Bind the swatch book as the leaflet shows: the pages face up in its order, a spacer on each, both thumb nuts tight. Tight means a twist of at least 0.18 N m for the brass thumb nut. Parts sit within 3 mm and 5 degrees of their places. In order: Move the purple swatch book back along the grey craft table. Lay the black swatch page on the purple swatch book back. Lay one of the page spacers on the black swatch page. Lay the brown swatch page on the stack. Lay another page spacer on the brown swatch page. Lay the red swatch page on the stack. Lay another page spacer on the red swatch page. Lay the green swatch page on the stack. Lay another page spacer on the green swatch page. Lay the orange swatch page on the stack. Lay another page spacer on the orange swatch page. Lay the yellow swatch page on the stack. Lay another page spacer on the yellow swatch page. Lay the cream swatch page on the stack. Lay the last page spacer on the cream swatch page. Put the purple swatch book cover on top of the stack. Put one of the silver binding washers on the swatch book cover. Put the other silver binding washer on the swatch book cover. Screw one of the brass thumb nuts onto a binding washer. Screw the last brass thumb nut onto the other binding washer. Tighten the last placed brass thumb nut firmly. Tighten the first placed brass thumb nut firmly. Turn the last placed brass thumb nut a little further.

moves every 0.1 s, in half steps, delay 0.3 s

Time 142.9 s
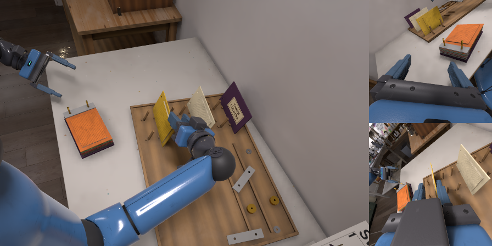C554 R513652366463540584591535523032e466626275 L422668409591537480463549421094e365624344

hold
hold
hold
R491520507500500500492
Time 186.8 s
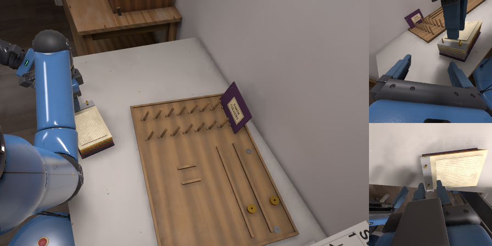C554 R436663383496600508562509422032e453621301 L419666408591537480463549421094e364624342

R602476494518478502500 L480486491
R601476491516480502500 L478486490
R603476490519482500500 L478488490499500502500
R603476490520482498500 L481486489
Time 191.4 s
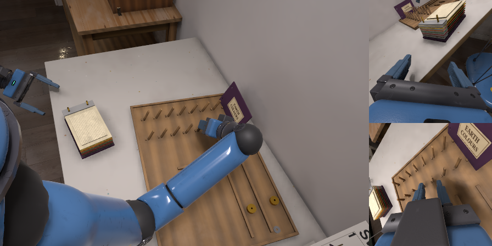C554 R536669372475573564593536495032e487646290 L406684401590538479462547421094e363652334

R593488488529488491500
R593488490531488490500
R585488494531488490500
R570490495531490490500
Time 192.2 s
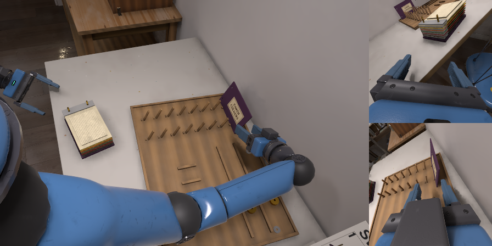C554 R570665369470544585595520524053e513633291 L406684401590538479462547421094e363652334

R495502507500500500500
hold
hold
hold
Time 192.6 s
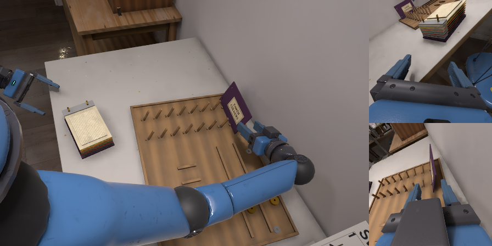C554 R569666373470542586595518525053e514631293 L406684401590538479462547421094e363652334

hold
R494502523
R487506544
R485508554
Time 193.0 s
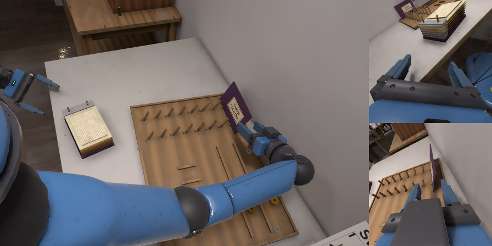C554 R569666373470542586595518525053e514631293 L406684401590539479462547421094e363652334

R485510554
R486508546
R489504537
R493502519
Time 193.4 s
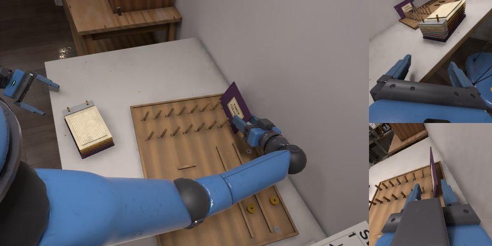C554 R566668384470542586595518525053e514629298 L406684401590538479462547421094e363652334

hold
R500500500
hold
R500498500500500500460
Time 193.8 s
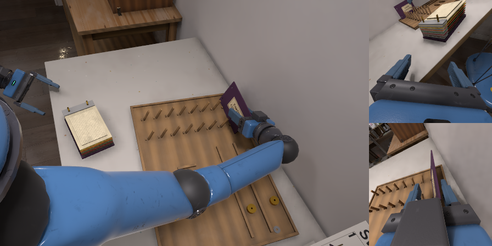C554 R565668389470542586595518525053e514628301 L406684401590538479462547421094e363652334

R500498500500500500460
R500500500500500500460
hold
R501500498500500500461
hold
R500498500
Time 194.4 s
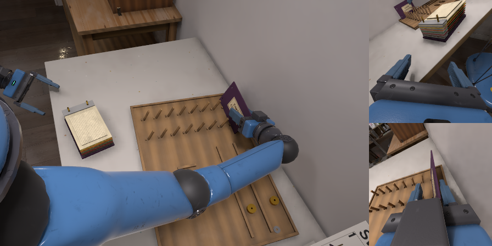C554 R565668389470542586595518525032e514628301 L406684401590538479462547421094e363652334

hold
hold
hold
R500494500
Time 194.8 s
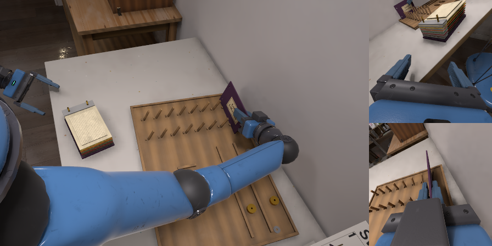C554 R565668389470542586595518525008e514628301 L406684401590538479462547421094e363652334

R502466501 L500496500502500501500
R502436501 L500494500
R500416500 L500490500504502501500
R498410499501500503500 L500486500506502502500
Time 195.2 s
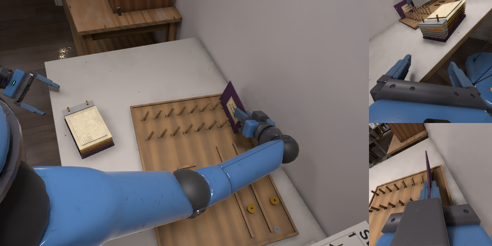C554 R565667389470542586595518525008e514628301 L406684401590539479462547421094e363652334

R488432498499500508500 L499484502506502502500
R473462497496498518500 L503480503506502502500
R451490495493498527500 L505478504
R431510492491496533500 L507476505502500501500
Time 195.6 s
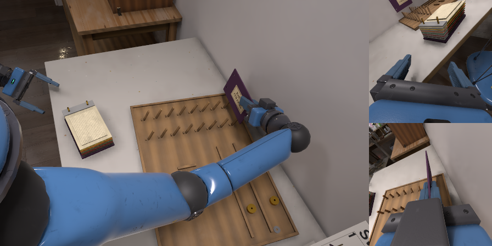C554 R565649389470542586595519524008e513629300 L406681401589540480460549423094e363652334

R412520492492496535500 L509478505
R400520490492496535500 L513480507
R392520487490494535500 L516482508
R395518486491494533500 L518484510501502498500
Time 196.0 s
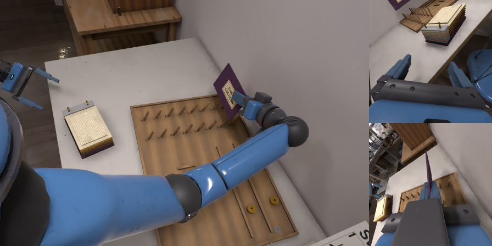C554 R553648388460540582588540524008e506634299 L407676402589542481459551424094e363652334

R393518485491494533500 L519486511499500497500
R393516485491494533500 L519488511
R391514483491492531500 L520490509499500497500
R393512479489492530500 L521490507499500497500
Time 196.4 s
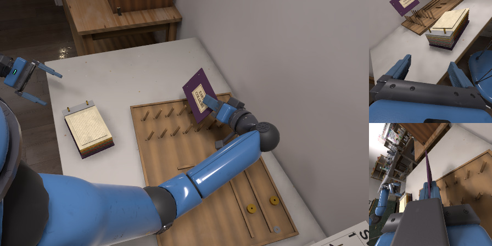C554 R529653385447534578574563522008e493643294 L411673404589541480459551424094e363652337

R393512477489494530500 L518490509499498497500
R394510475490494528500 L518490509499498497500
R395508474490492528500 L518490509497500497500
R395506472489492530500 L514492507
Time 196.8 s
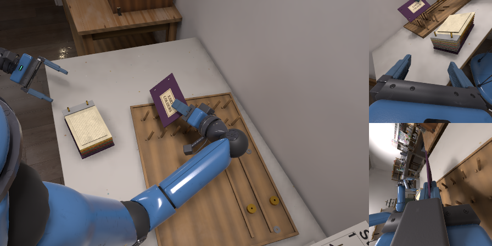C554 R505656381437527573556581519008e479649287 L416671407589540480460551423094e364652339

R396506470487492530500 L513494505
R397506466487490530500 L511492504498498499500
R399506462486490529500 L509492503
R403508464484490528500 L508496503
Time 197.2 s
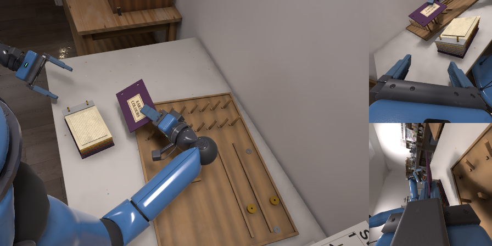C554 R481658375428518567536592514008e466653278 L419669408590538479461550423094e365651341

R416512468483490530500 L506498502
R435516473484490528500 L504498501
R464522483490492518500
R487526493495496509500 L502498501
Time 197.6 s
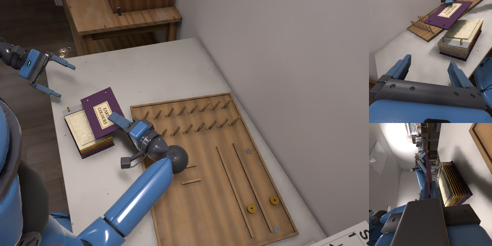C554 R459660367420509560514599504008e457653267 L421668409590538480462550422094e365651341

R496518499
hold
L500500500499500497500
hold
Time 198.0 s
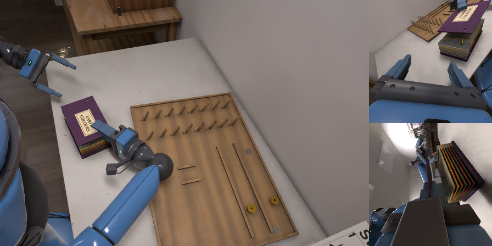C554 R452664364417503556501600497008e456653266 L422668409590538480462550422094e365651341

L498500499500500500500
hold
hold
hold
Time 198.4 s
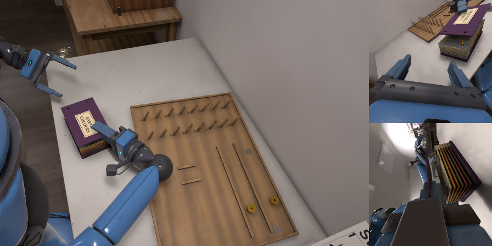C554 R452665364417503556502600497008e456653266 L422668409591537480462550422094e365651341

L500498500
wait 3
R498504506
R493508513
R493510514500498500500 L500500500
R494508511
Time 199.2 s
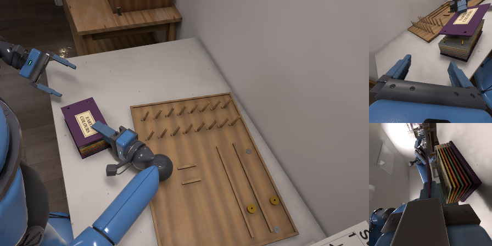C554 R452665364417503556502600497008e456653266 L422668409591537480462549422094e365651341

R495506507
R498506506
R499506504
R497504501
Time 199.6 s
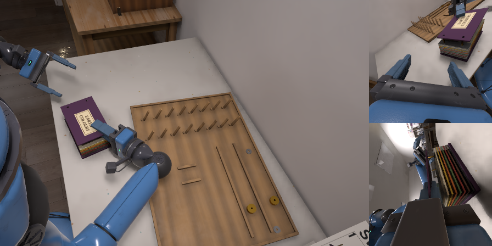C554 R450667367417503555502600497008e457653268 L422668409591537480462549422094e365651341

R499498502491500495500
R499494502482500490500
R499494502484500490500
R497494501489500494500
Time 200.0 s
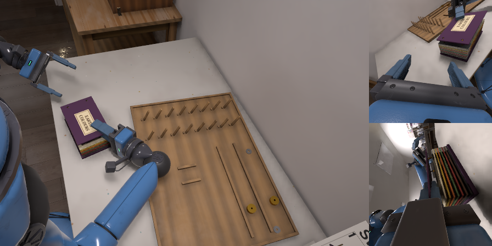C554 R450668368417504555502600496008e458653268 L422668409591537480462549422094e365651341

hold
R500500500498500499500
R500500500
hold
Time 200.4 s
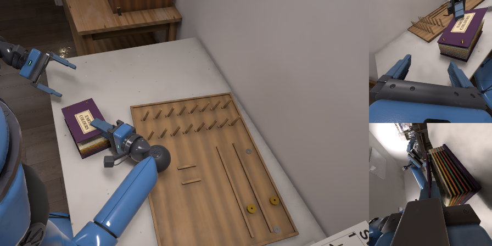C554 R450667368417515554509599486008e457653268 L422668409591537480462549422094e365651341

hold
R500498500497500497500
R499496502493500495500
R497496501493500495500
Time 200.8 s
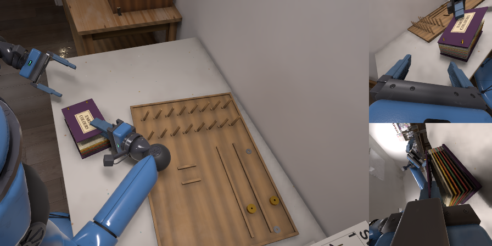C554 R450667368417516554509599485008e457653268 L422668409591537480462549422094e365651341

R497496501494500498500
R499498502496500499500
hold
hold
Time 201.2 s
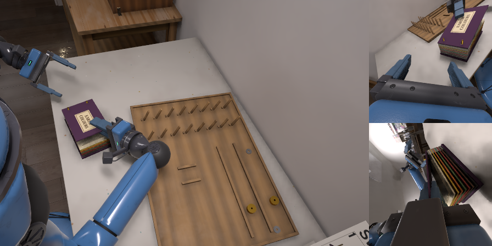C554 R450666368418520553512597481008e458653268 L422668409591537480462549422094e365651341

R500502500500500500516
hold
hold
hold
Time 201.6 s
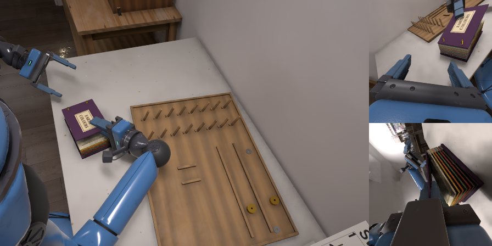C554 R450666368418521553512597480008e458653268 L422668409591537480462549422094e365651341

hold
hold
R507498487
R521498465
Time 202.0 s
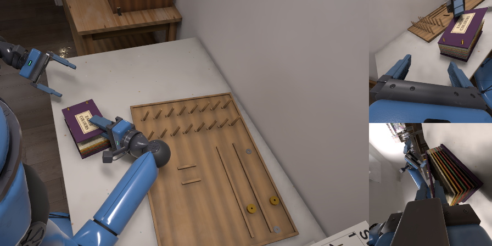C554 R450666368418521553512597480024e458653268 L422668409591537480462549422094e365651341

R531500447
R534498440
R546496459499498497500
R567492496499494497500
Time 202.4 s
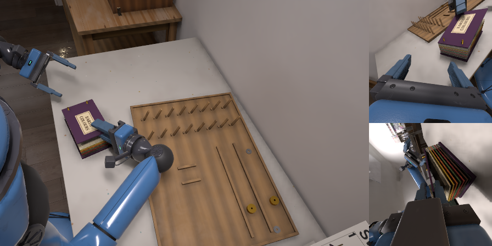C554 R454666362418521553512597480024e456653266 L422668409591537480462549422094e365651341

R586488528497492497500
R595484544496494494500
R598484547496496494500
R597484545496498494500
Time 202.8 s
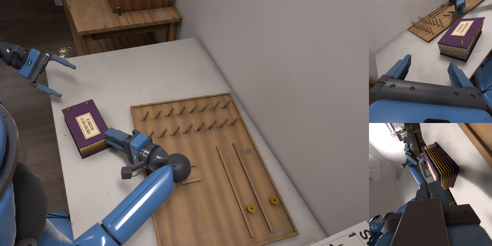C554 R468664359417523550514597480024e461653273 L422667409591537480462550422094e365651341

R598486541494502492500
R601492540493504489500
R603498538490504486500
R605502533487506483500
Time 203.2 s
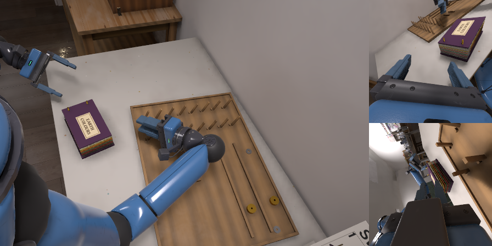C554 R490661369417528548519595476024e479649288 L422668409591537480462549422094e365651342

R608504525484510479500
R609504517481512476500
R606506506480512474500
R599512495478512473500
